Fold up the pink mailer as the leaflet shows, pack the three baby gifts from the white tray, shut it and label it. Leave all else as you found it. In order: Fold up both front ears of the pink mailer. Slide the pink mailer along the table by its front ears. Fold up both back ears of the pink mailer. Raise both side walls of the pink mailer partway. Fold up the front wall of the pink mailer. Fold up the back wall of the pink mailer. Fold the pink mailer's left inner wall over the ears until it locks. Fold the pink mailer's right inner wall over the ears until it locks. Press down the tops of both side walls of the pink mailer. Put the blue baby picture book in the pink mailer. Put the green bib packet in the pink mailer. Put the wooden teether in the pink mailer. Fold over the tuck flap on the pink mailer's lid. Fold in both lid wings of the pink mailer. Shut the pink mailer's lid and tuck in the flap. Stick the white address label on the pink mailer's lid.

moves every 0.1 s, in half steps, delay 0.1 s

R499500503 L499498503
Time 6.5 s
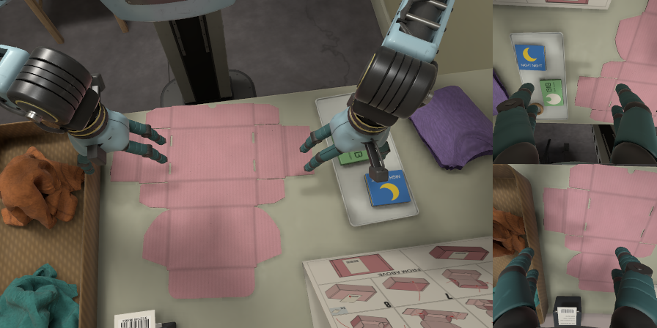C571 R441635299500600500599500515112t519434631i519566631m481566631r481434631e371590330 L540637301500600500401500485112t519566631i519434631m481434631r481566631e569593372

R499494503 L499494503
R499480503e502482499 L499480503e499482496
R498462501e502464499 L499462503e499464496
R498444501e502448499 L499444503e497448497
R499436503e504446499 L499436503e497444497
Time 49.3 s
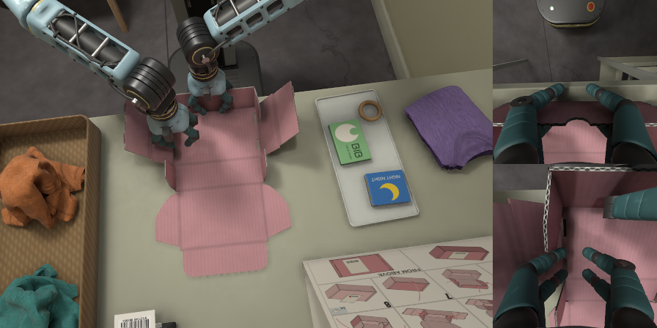C571 R455673325500600500599500511021t518481631i519519631m481519631r481481631e395597368 L474678350500600498600500509030t519523631i519477631m481476631r481523632e537597386

Lm500501499
Lr500502500
R509504495500490500500 L501500502m500501500
R520512486500474500500 L501498502i500500501
R529520480498464501500 Lt500501500r500502500
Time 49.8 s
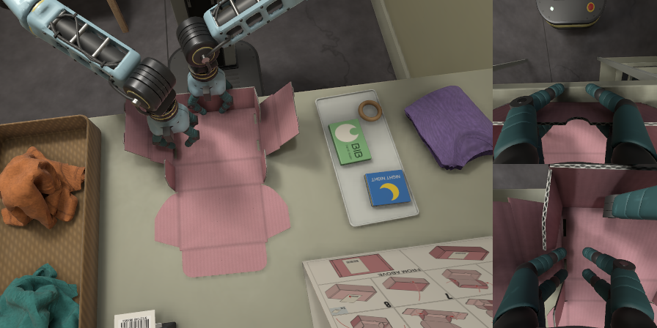C571 R456673324500600500599500514021t518481631i519519631m481519631r481481631e396597368 L474678350500600498600500509029t519523631i519477631m481477631r481523632e537597386

R531524481497464499500
R523530487497474499500 Li500499500
R512534493499484498500 L499498503
R503530503
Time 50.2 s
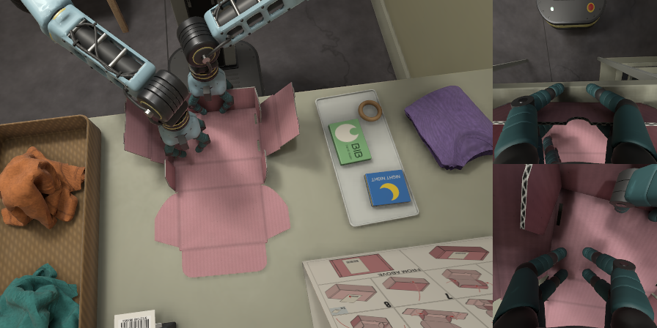C571 R461677321500600500595500532021t518481631i519519631m481519631r481481631e403600369 L474678350500600498600500509030t519523631i519477632m481477631r481524631e537597386

R500518511
R496516519
R495516521 Lr500499500
R496516523500500500500
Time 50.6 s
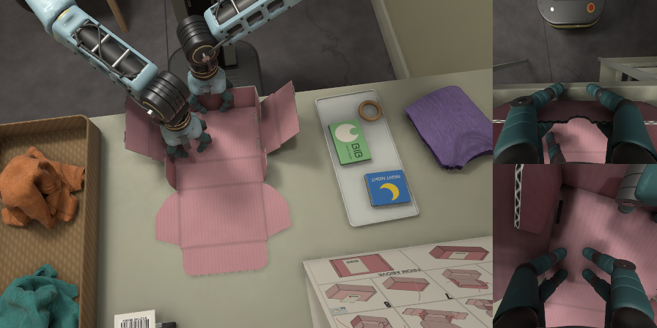C571 R461678322500600500594500534021t518481631i519518631m481519631r481481631e404602369 L474678351500600498600500509031t519524631i519476631m481477631r481524632e537597386

R494516524r500500501
R495516519i500501501 Li500501500
Ri500502501m500501501 Lt500499501
L501504497
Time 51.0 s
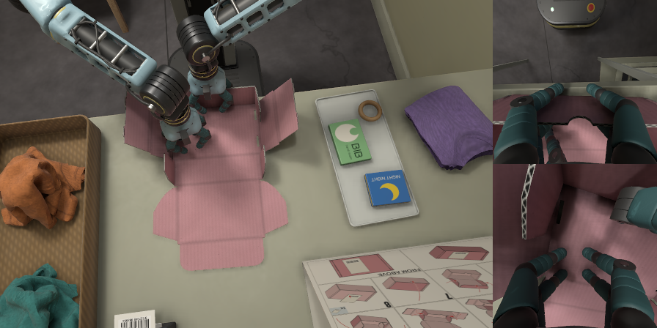C571 R460678325500600499594500535021t518481631i519518631m481519631r481481631e402601369 L474678351500600498600501509031t519524631i519476631m481477631r481523632e537597386

Rt501499501 L502510499502500499500i500501499
L502514499504500499500t500499500
L502516499
R498516505t500499501i500502501 L502516499t499500499
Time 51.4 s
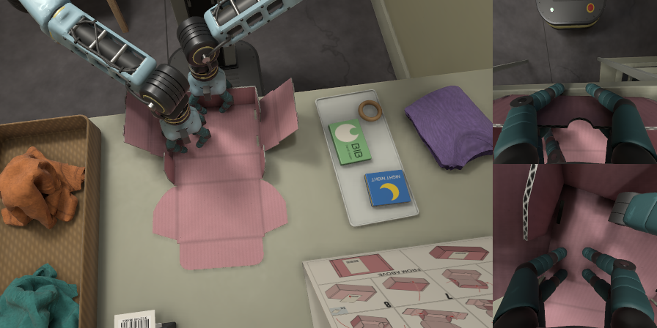C571 R460678325500600499594500535021t519481631i519518631m481519631r481481631e401601369 L474678351500600499600500508029t519523632i519477631m481477631r481523631e537597386

Rm500501500
Li500499500
Ri500503501 L502516499504498500500
Lt501500500
Rt500498501 Li500500501
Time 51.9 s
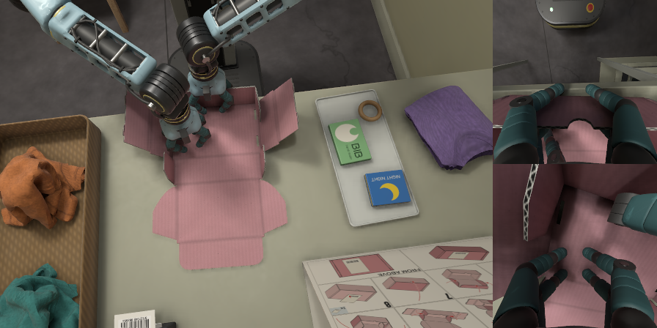C571 R460678325500600499594500535021t519482631i519519631m481519631r481481631e402602369 L474679351500600499600500508029t518523631i519477630m481477631r481523631e536597386

L502512499i500500501
L502502499
R498518507 L502496499
R498518511 L503494503503502501500t500501500r500500501
R498518518 L502494506502504499500
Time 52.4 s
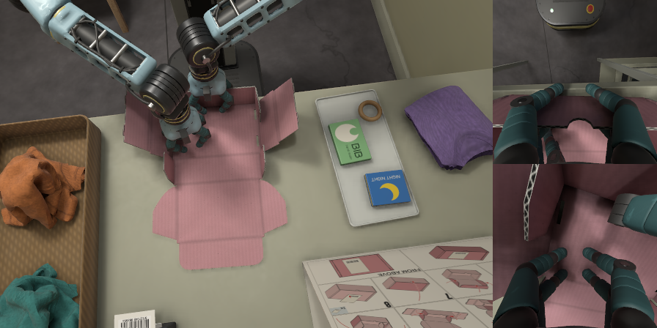C571 R460678325500600499594500535021t519482631i519519631m481519631r481481631e401602369 L474678351500600500600500509030t519523631i519476631m481477631r481523631e536598386

R497518525t500497501 L502496506
R497518525
Rr500501500
L500502500t500499500
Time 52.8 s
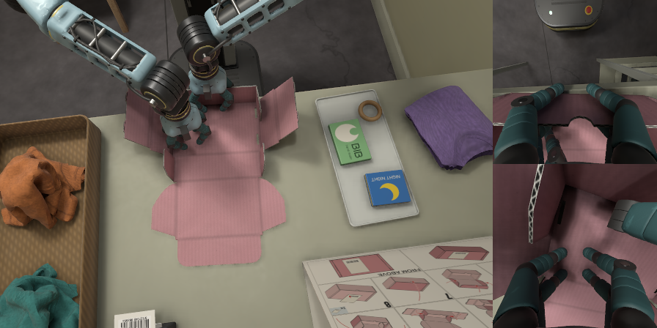C571 R460678328500600499594500534021t519482631i519519631m481519631r481480631e399601369 L474678352500600500600500507030t519524631i519477631m481477631r481523632e537597386

Rt500497502i500503502 L501512497
R497518508 L502520499r500500499
Rt500496502 L502520499i500499499
hold
